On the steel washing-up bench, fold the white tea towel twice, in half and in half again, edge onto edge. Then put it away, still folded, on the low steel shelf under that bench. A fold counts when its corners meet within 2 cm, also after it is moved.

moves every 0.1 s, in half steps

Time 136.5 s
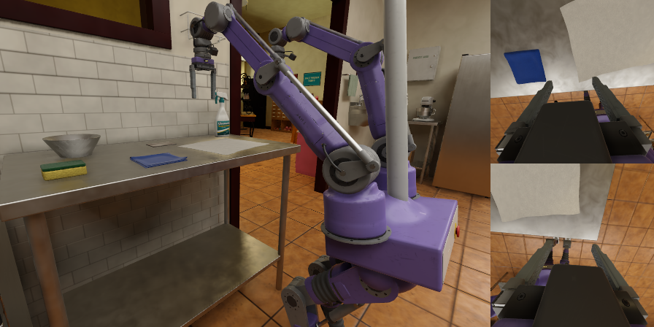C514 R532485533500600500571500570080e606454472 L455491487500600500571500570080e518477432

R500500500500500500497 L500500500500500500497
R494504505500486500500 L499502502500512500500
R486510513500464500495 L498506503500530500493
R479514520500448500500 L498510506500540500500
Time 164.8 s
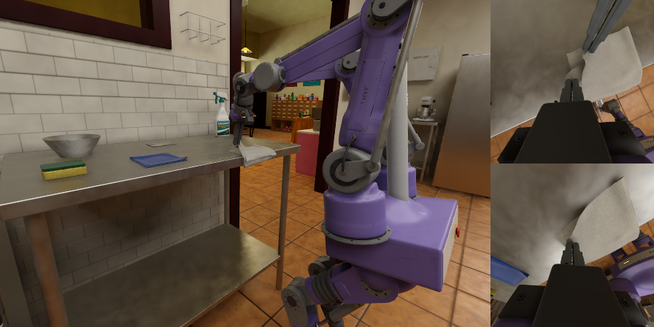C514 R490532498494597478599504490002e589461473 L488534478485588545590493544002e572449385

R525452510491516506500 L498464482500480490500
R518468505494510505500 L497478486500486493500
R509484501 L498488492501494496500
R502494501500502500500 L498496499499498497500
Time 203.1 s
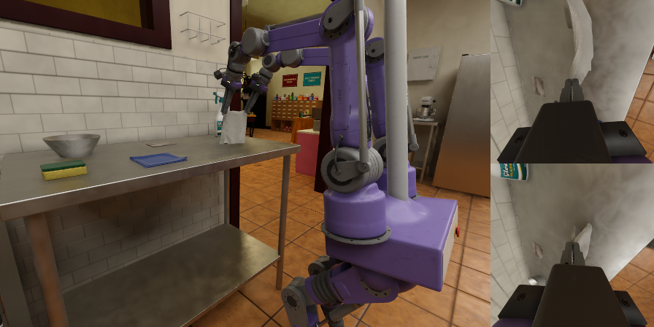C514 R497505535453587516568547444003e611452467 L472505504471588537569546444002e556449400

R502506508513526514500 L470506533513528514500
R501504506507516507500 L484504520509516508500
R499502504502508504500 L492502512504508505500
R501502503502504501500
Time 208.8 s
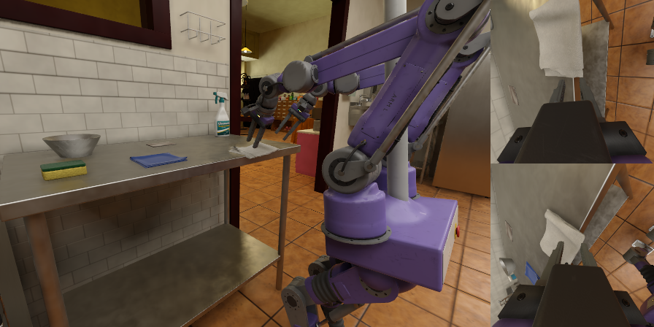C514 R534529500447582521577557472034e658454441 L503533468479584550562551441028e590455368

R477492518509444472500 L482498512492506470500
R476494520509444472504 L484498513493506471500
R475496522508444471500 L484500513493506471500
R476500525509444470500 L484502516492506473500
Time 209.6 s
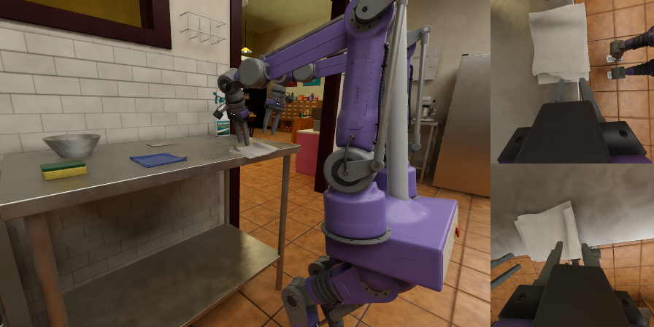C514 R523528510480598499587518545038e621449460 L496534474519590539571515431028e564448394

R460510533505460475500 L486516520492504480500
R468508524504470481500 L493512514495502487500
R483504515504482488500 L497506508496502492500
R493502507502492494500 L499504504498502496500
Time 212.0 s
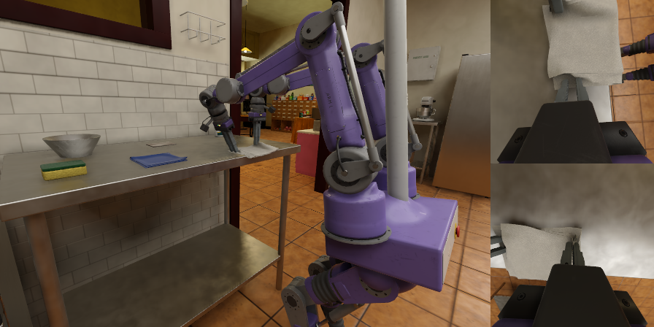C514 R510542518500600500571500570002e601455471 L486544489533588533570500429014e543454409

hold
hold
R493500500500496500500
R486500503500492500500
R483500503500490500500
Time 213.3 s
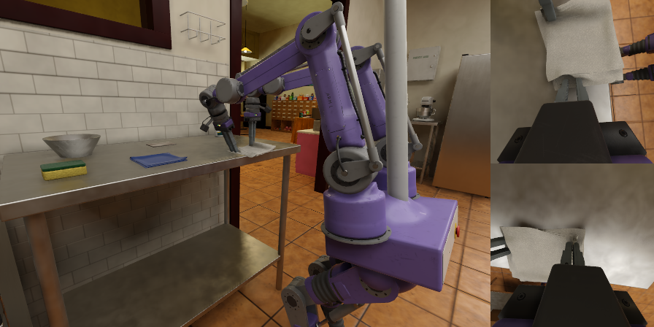C514 R505542518500600500564500577002e596458473 L486544488533588533570500429014e543454409

R506500492500502500500
R510500485500504500500
R510500482500504500500
R509500484500504500500
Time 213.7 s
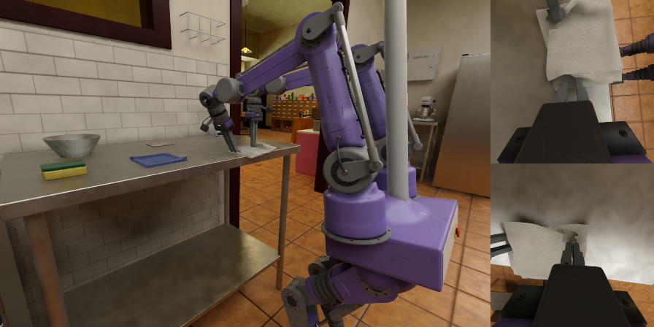C514 R507542515500600500566500575002e598456471 L486544489533588533570500429014e543454409

R507500490 L495494494
L488486489
L482478490
L479474492
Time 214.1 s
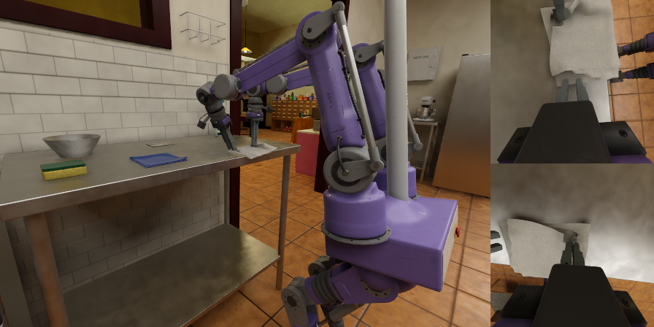C514 R508542514500600500566500575002e599456471 L483541487533588533570500429014e543454409

L476476500
L475480505
L482488505
L492494502
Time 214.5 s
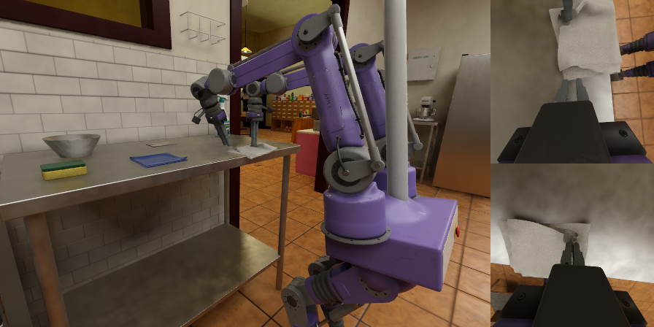C514 R508542514500600500566500575002e599456471 L479537487533588533570500429014e541455410

R501500498 L497498501
hold
hold
hold
L498500499495486487500
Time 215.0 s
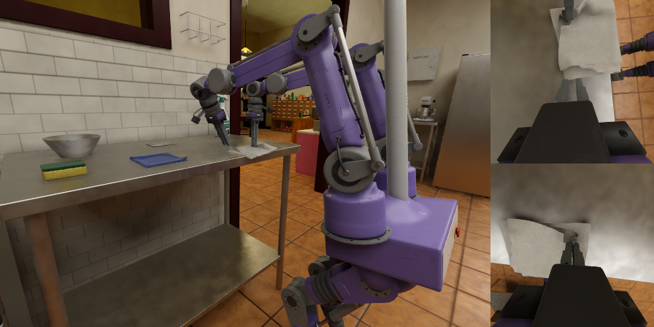C514 R508542514500600500566500575002e599456471 L478537487533588533570500429014e541455410

L498500499488468472503
L498500499484460467500
L500500500482460466504
R500500500 L501500503482460466500
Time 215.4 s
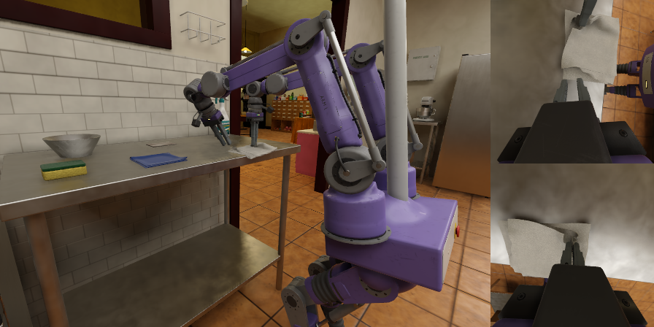C514 R508542514500600500566500575002e599456471 L478537487544583534584475451018e535457412

L501500503483458464500
L501500503483458464500
L503500502482460466503
L505502503482460466500
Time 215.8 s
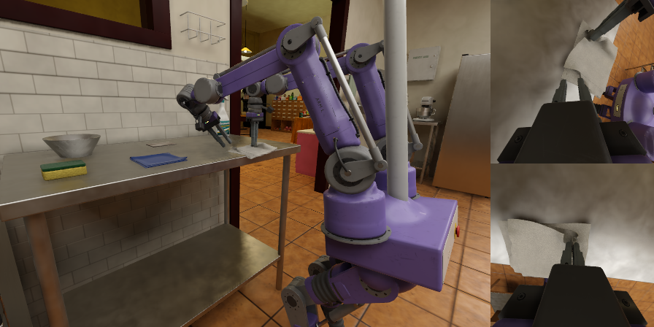C514 R508542514500600500566500575002e599456471 L478537488553576538585451480021e531459414

L504502505483458464500
L505504506483458464500
L506504509482458466504
L508504510482460466500
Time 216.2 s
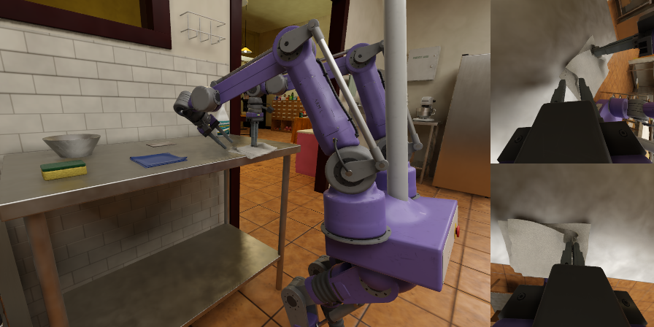C514 R508542514500600500566500575002e599456471 L480538489558566547570430512025e529460414

L508506510484462467500
L507506507488468472500
L505504506490476479500
L502502504494486488500
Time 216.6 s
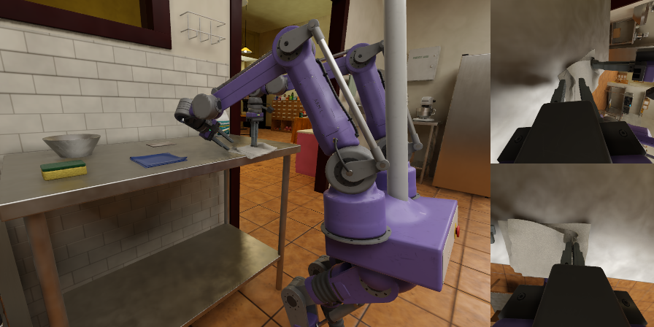C514 R508542514500600500566500575002e599456471 L481539491559558556544418538025e529461414

L501500503496494495500
hold
hold
hold
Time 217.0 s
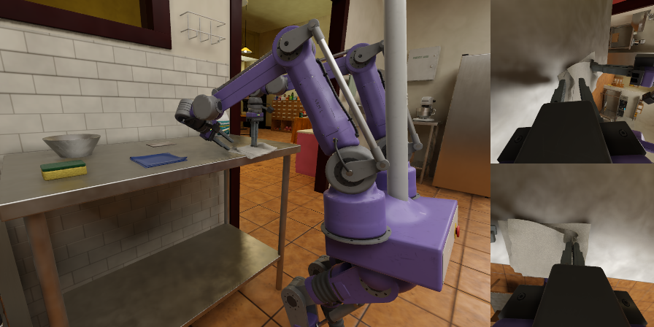C514 R508542514500600500566500575002e599456471 L481539491559557557541418540025e529460414

R497498498495500504510 L510502507
R495496497490500508518 L518502513
R497496501485500514500 L522502518
R501496503481500516523 L522504520500500500494
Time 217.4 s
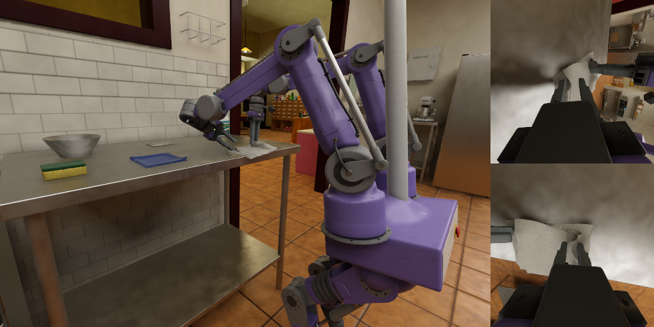C514 R507541514492599492566511575026e601455471 L485539494559558557541418540025e530460414

R502496508480500518500 L519504518
R501496513480500518505 L513504514500498500485
R499498512481500516500 L505506506
R499502509485500511503 L500508500500500500495
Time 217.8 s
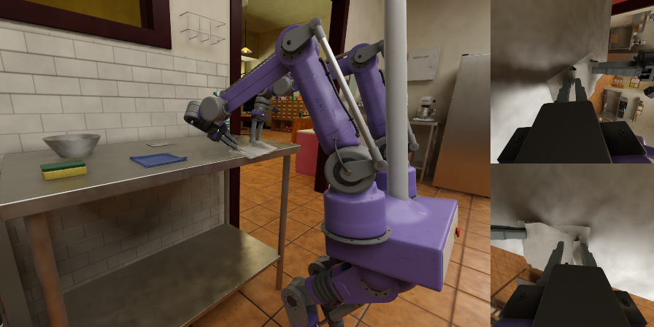C514 R507540516481596479563528572033e602455472 L488540497558558557541418541010e531460414

R498506506490500508500 L497506498500500500495
R498508503494500505500 L495506497
R499508502 L496502495
R500506500
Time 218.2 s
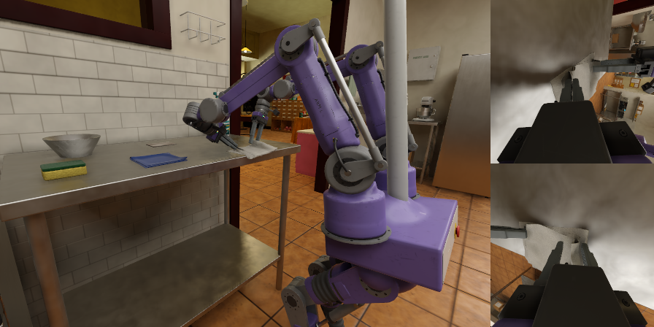C514 R507542517477594474562535570036e602456474 L487541496558558557541418541002e530460414

R501504498 L498498499
L497498498
L495500494
L494502491
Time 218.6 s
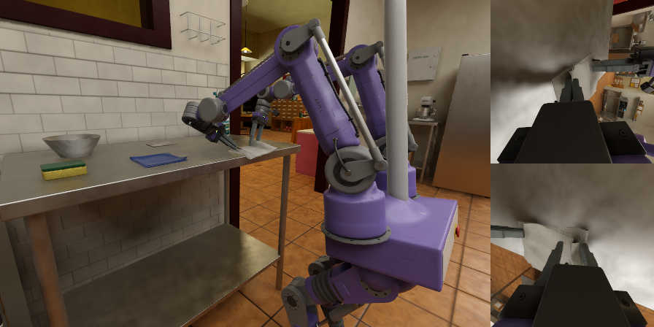C514 R507542517477594474562535570036e602456474 L486541495558558557541418541002e530460414

L494502488
L492502487
L492502490
L495500494
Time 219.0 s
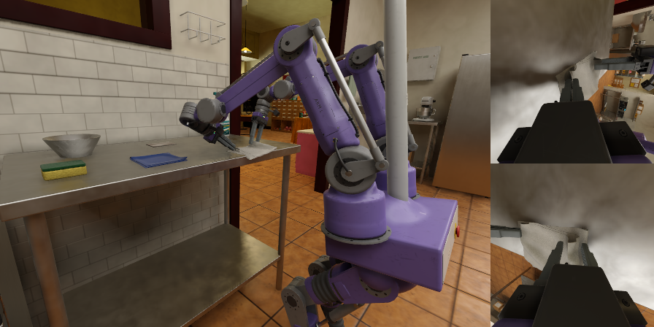C514 R507542517477594474562535570036e602456474 L484542493558557557541418541002e530460414

L497500498
hold
hold
L502500497
L503500492
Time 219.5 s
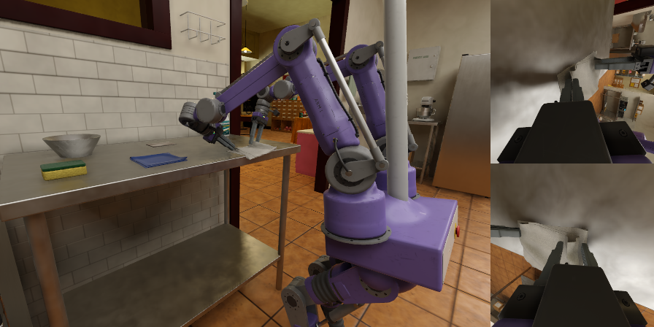C514 R507542517477594474562534570036e602456474 L484542492558558557541418541002e530460414

L504500488
L505500486
L504500488
hold
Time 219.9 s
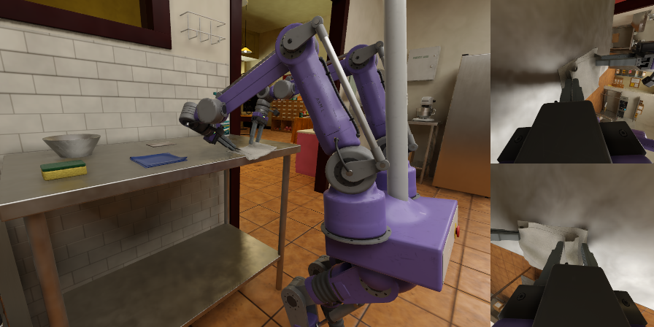C514 R507542517477594474562534570036e602456474 L485542490558558557541418541002e531459413

L499500497
hold
hold
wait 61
L506480499
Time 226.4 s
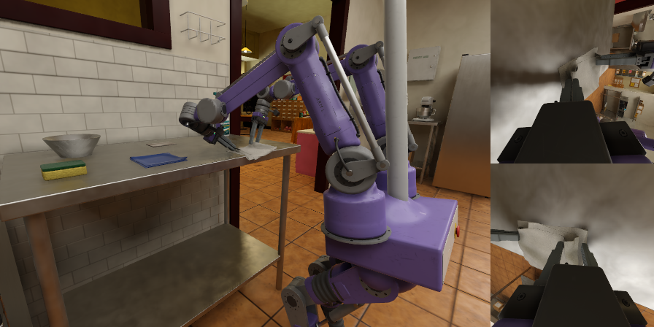C514 R507542517477594474562534570036e602456474 L485542489558558557541418541002e531459413

L508462498
L515454496
L520454492
L524460487
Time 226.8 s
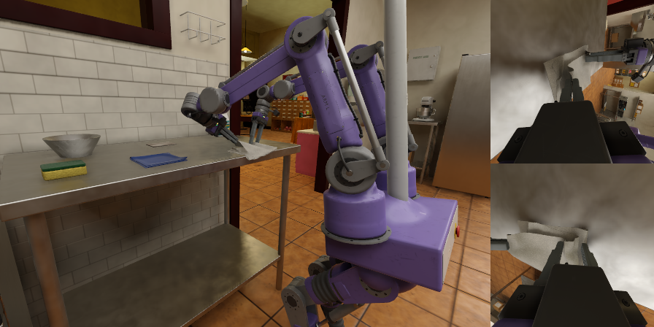C514 R507542517477594474562535570036e602456474 L488532488558558557541418541002e537456410

L524470487
L518480491
L509490497
R499500502
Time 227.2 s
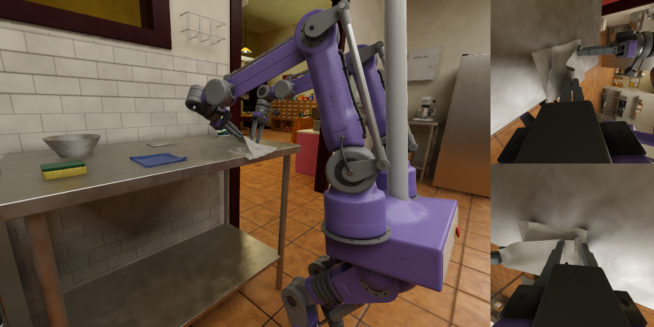C514 R507542517477594474562535570036e602456474 L492528486558558557541418541002e541454407

L500500500
hold
hold
hold
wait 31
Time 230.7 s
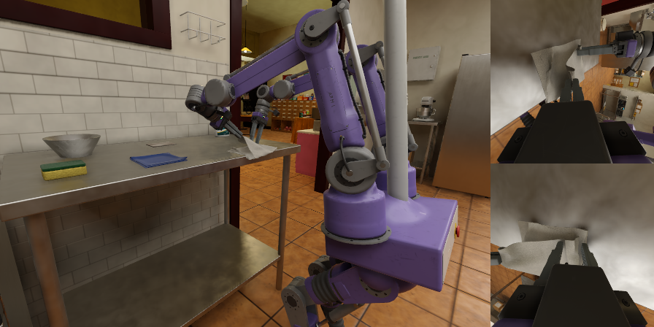C514 R507542517477594474562534570036e602456474 L492528486558558557541418541002e541454407

R497474501504488501500 L505500493
R493452500510472502495 L510500490
R482458495515456503496 L511500488
R466476489518446503491 L510500490
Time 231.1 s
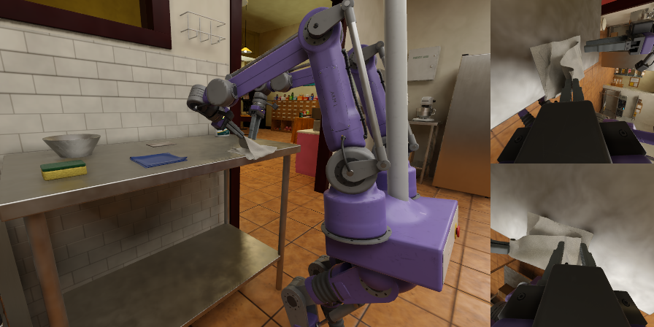C514 R505535517481595476547530583031e601456473 L494528484558558557541418541002e543453406

R455488481518442503500 L507500493
R449492475519442504490 L506498495
R452496467519442504500 L508498496
R457502460519442504496 L509500494
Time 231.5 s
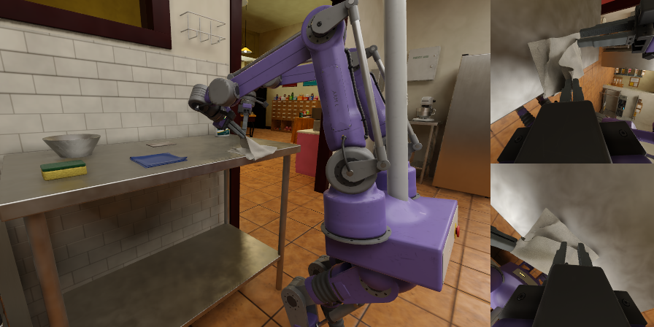C514 R493533510489598485499515599017e594459474 L496527483558558557541418541002e545452405

R463508455519442504500 L506500495
R468514451519444504496 L506500495
R476516454517452504500 L506500495
R484518460513462502500 L505500496
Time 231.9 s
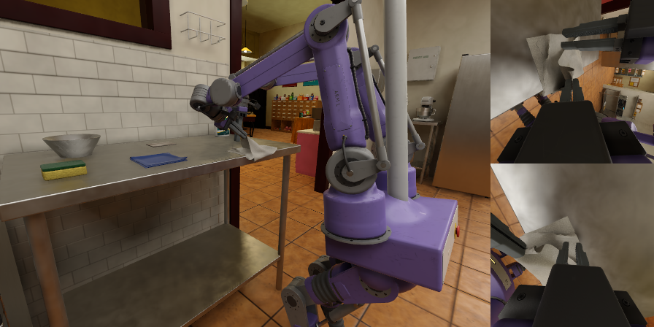C514 R487536500490599494461502592014e591459471 L497527482558558557541418541002e546452404

R492524470507478500500
R495530479
R496528488
R496522492
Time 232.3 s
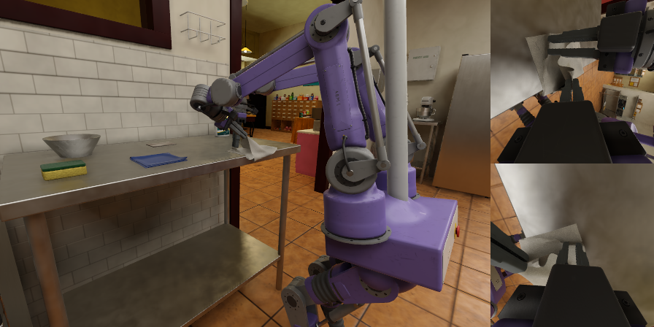C514 R486542496491599496455500589013e590460470 L497527482558558557541418541002e547452404

R495516497
R496512499
hold
R500496500
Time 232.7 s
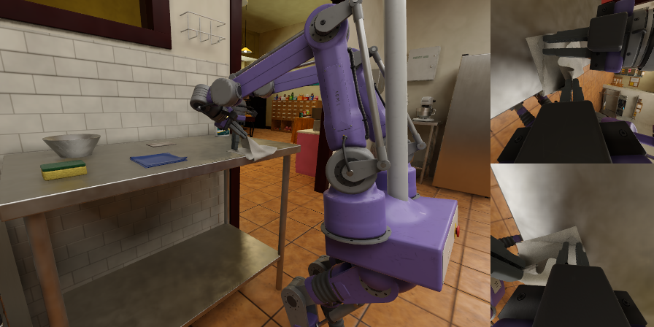C514 R485544496491599496455500589014e589460470 L497527482558558557541418541002e546452404

R502480504
R502466511
R502458528
R503456541
